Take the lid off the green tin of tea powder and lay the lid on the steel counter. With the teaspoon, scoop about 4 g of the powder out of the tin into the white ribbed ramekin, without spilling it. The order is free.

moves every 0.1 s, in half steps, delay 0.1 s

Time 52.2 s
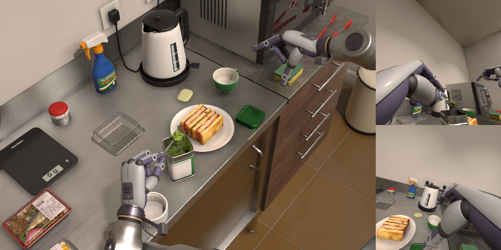C548 R554702489447584509450460577071t517487635i528614638m505536598r489531588 L477717424549524584533584456000t517458636i523446638m506468580r489472570

L499496498
hold
L500500500
hold
hold
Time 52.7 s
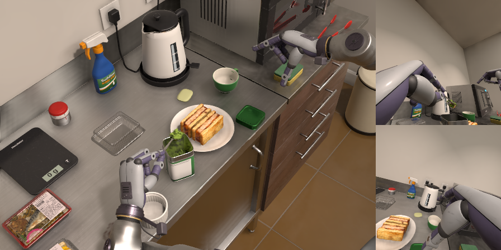C548 R554702489447584509450460577071t517487635i528614638m506536598r489531588 L477715423549523584533584457000t517458636i523446638m506468580r489472570

hold
L496498489500498500500
L492498473498496501500
L485496456498494501500
L480496447496494502500
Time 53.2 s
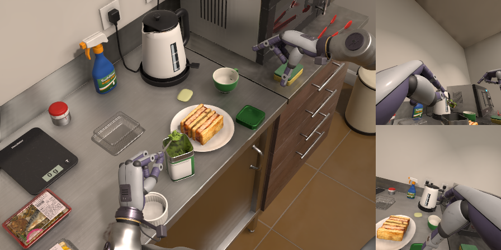C548 R554702489447584509450460577071t517487635i528614638m506536598r489531588 L475715419547524585534584457000t517458636i523446638m505468580r489472570

L480500443496494502500
L483506443496494502500
L481510444496494502500
L482518446496494500500
L481524449496494500500
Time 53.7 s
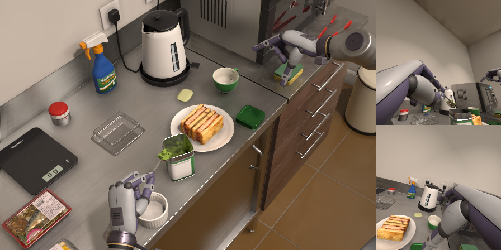C548 R554702489446584509450460577071t517487635i528614638m505536598r489531588 L470717404541528587535583457000t517458636i523446638m505468580r489472570

L482530451496494502500
L482532451496494502500
L482532451496496500500
L483530452494496501500t507484495
L485528456492496502500
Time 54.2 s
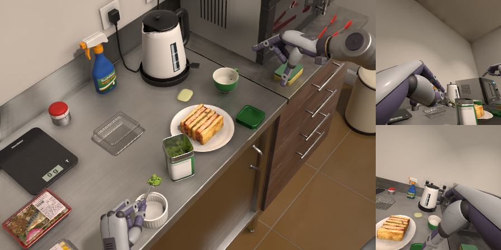C548 R554702489446584509450460577071t517487635i528614638m506536598r489531588 L465725390537532588537581455000t517458636i523446638m505468580r489472570

L489522467490496503500
L491516480486496503500
L496508493481498506500
L500504504476500506500
L504498511474500507500
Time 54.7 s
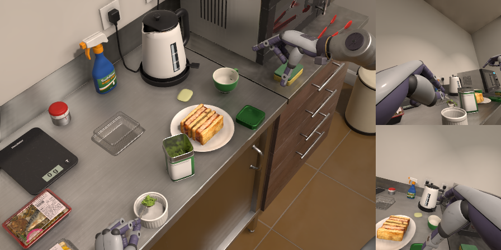C548 R554702489447584509450460577071t517487635i528614638m506536598r489531588 L462730384532545583536576446000t517458637i523446638m505468580r489472570

L503492514474500507500
L504486516473500505500
L504486516473500505500
L505484518474500507500
L503484519474500507500
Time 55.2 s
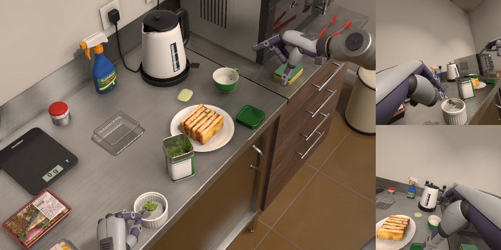C548 R554702489447584509450460577071t517487635i528614638m505536598r489531588 L463729387529566569531562428000t517458637i523446638m506468580r489472570

L506484519473500505500
L506484519473500505500
L505486522474498507500
L506488524474498507500
L507488526474500507500
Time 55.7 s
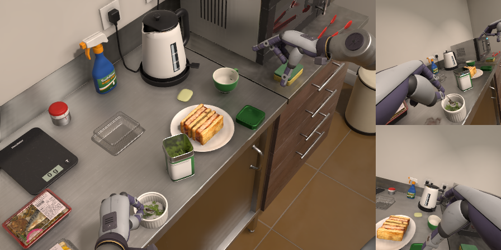C548 R554702489447584509450460577071t517487635i528614638m505536598r489531588 L465725392524583551528544415000t517458637i523446638m505468580r489472570

L504488525474500507500
L506488524474500507500
L506490524476500506500
L505492522480500504500
L504494516486500503500
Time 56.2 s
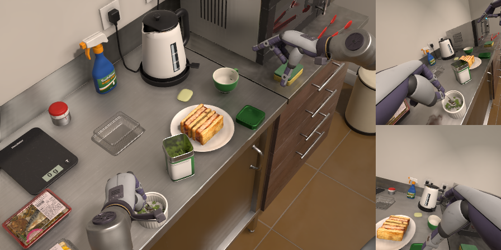C548 R554702489447584509450460577071t517487635i528614638m506536598r489531588 L466723398519594529526524407000t517458637i523446638m506468580r489472570

L502498508492500502500
hold
L500500500
hold
L500496500
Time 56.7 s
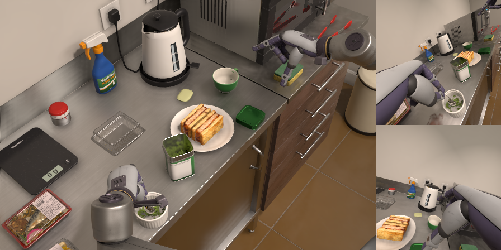C548 R554702489447584509450460577071t517487635i528614638m505536598r489531588 L466723399518595524526519405000t517458637i523446638m506468580r489472570

L500476500
L498456501
L493454508509504500500
L486466517520508498500
L478484523529510495500
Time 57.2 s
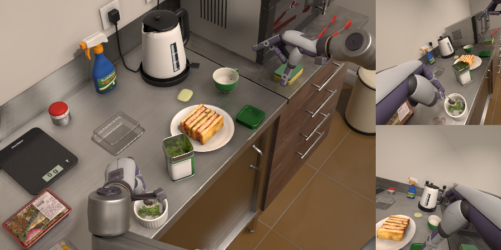C548 R554702489447584509450460577071t517487635i528614638m505536598r489531588 L465714401518594528524524406000t517458637i523446638m505468580r489472570

L472496529534510495500
L471506534537506496500
L470506537538500498500
L468510538538494498500
L467514541538488498500
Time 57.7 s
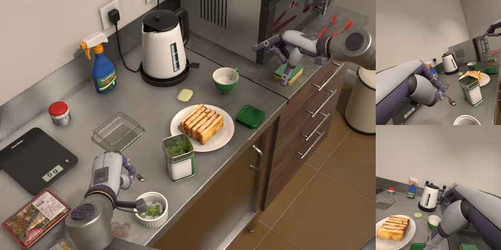C548 R554702489447584509450460577071t517487635i528614638m505536598r489531588 L458713411523580556521552417000t517458637i523446638m506468580r489472570

L469526540533482498500
L474538535529476498500
L484550525521470497500
L492560514514466497500
L498558505507468496500
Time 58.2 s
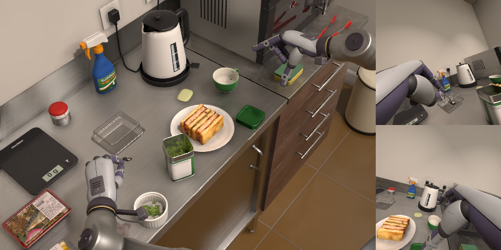C548 R554702489447584509450460577071t517487635i528614638m505536598r489531588 L451722420510562578537571440000t517458637i523446638m505468580r489472570

L503558501501472497500
L504552498499480498500
L499548498499488498500
L498538501
L501530502
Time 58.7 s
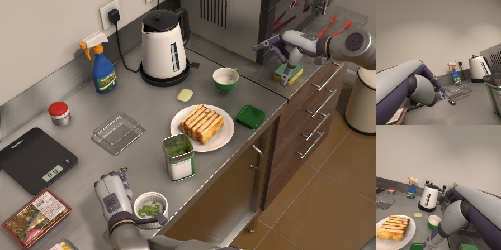C548 R554702489447584509450460577071t517487635i528614638m506536598r489531588 L450737421497560580549570449000t517458637i523446638m505468580r489472570

L500516500
L500504500498500501500
hold
hold
L498506496t507486495i499515494
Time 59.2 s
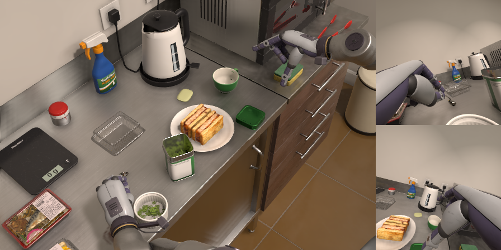C548 R554702489447584509450460577071t517487635i528614638m505536598r489531588 L451740421496561579549570449000t517458637i523446638m505468580r489472570

L496510493t506489496i499512495
L495516491t504491497i499510496
L496520489t503492497i499507497
L496522489t503492498i499505498m500500499
L496520489t503493498i500504498m500500501r500500501
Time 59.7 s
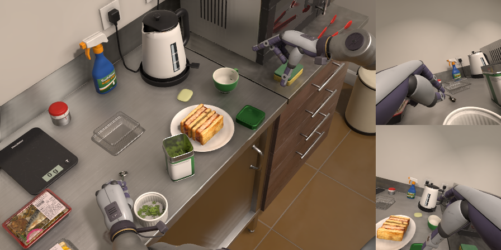C548 R554702489447584509450460577071t517487635i528614638m505536598r489531588 L450744418496561579549570449000t517460637i523447638m506468580r489472570

L496522489m500500502r500499502
L495524487i500504498m500500503r500499503
L493522488t502494499m500500503r500500504
L494520489m500500504
L494520489i500504499r500500503
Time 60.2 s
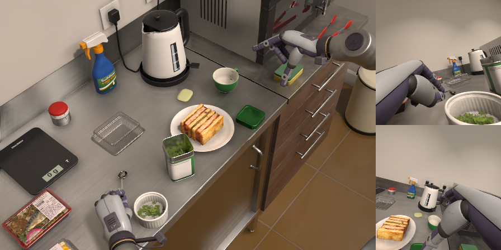C548 R554702489447584509450460577071t517487635i528614638m505536598r489531588 L448749415496560580549570449000t517460637i523445638m505468582r489472574

L496520489m500500504
L497518490t502494498r500500502
L496514493m500499504
L497508495
Lr500500501
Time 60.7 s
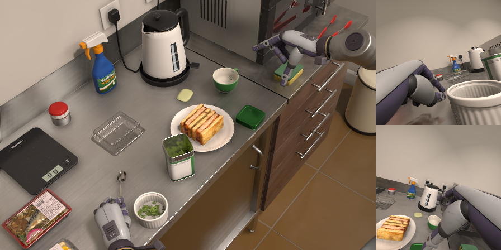C548 R554702489447584509450460577071t517487635i528614638m505536598r489531588 L447754413496560580549571449000t517460637i523444638m506467585r489472577

hold
hold
Lt501497499i500502499m500500501
Lt499500500i500501500m500500499
Lt500501500i500499500m500500499
Lt500502500i500498500m500500501
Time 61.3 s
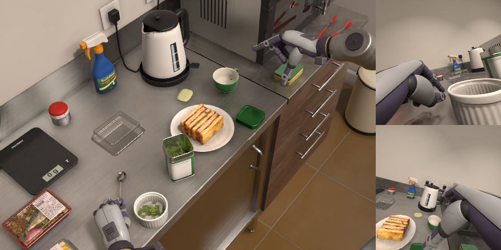C548 R554702489447584509450460577071t517487635i528614638m505536598r489531588 L447754413496560580549570449000t517461637i523444638m506467586r489472578

Lt500502500i500498500m500500501
Lt500503500i500497500
Lt500506499i501491499m500499504r500499504
Lt499504499m500497506r500499507
Lm500497509r500498508
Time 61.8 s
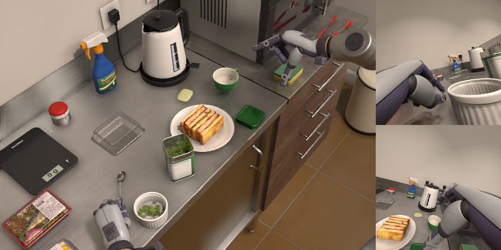C548 R554702489447584509450460577071t517487635i528614638m505536598r489531588 L447754413496561580549570449000t518466637i523438639m506467588r489471580

Lm500498508r500499506
Lt499498500m500499506r500499504
Lt500497500
L500500496i500501500
L500500488m500500501
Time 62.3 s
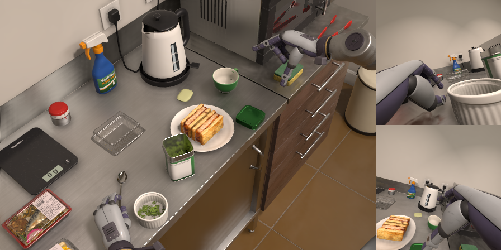C548 R554702489447584509450460577071t517487635i528614638m506536598r489531588 L447754413496561580549570449000t517465637i524433638m505464598r489470588

L500500479
L502500474
L502496470t500506500i501493500
L501490468t500512500i501487500
L502474470t500517500i502483500
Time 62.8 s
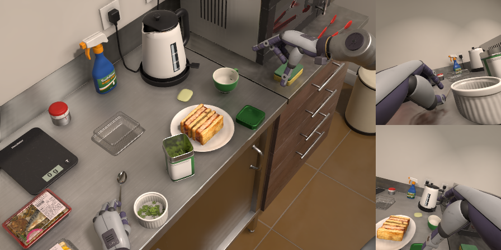C548 R554702489447584509450460577071t517487635i528614638m506536598r489531588 L447754406496560580549570449003t517467637i524431638m505464598r489470588

L502450474t500516500i502485500
L501430477t500501500i500500501
L502414483t500501500i500499500
L501410490t500505500i501495500
L502422495t499513500i501487499
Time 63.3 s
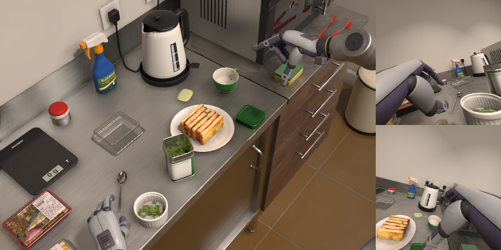C548 R554702489447584509450460577071t517487635i528614638m506536598r489531588 L448736400496561579549570449022t517479637i525418638m505464598r489470588

L500446496t500517500i502484500
L499474498t500516500i501485500
hold
hold
Li500498500
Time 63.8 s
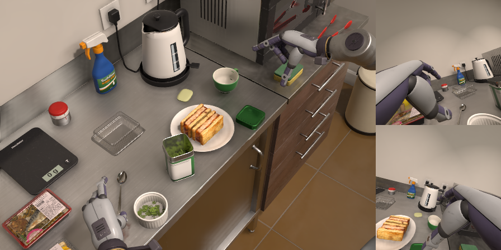C548 R554702489447584509450460577071t517487635i528614638m505536598r489531588 L448727399496561579549570449054t516501637i527397638m505464598r489470588

hold
hold
hold
hold
hold
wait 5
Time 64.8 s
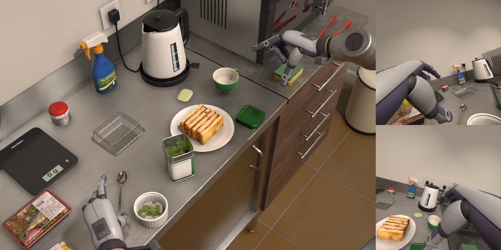C548 R554702489447584509450460577071t517487635i528614638m506536598r489531588 L448727399496561580549570449055t516501637i527396638m506464598r489470588

hold
hold
hold
hold
hold
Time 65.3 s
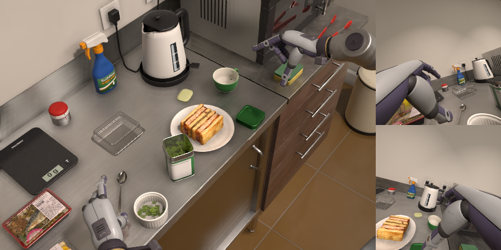C548 R554702489447584509450460577071t517487635i528614638m506536598r489531588 L448727399496561580549570449055t516501637i527396638m506464598r489470588

done
